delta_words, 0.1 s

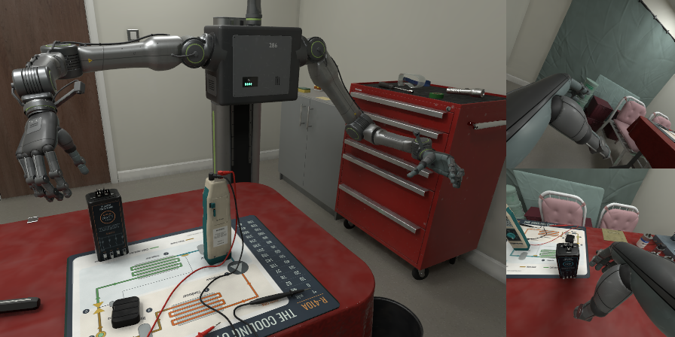R -409 324 718, 35 93 8, 6 7 -100, 96, tips 18 -1 148, 25 112 149, 5 112 149, -15 113 145, -33 112 128. L 615 436 1057, -64 30 -71, -66 26 70, 114, tips 18 13 147, 25 -124 148, 5 -124 149, -15 -125 145, -33 -123 122. Camera 478, 1 37 93, 100 -2 0

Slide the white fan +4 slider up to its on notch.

R left 3 up 16 near 36 tipnear 1 ccw 8 tipright 5t500501500m500500500r500500500l500502500 L right 0 tipaway 0
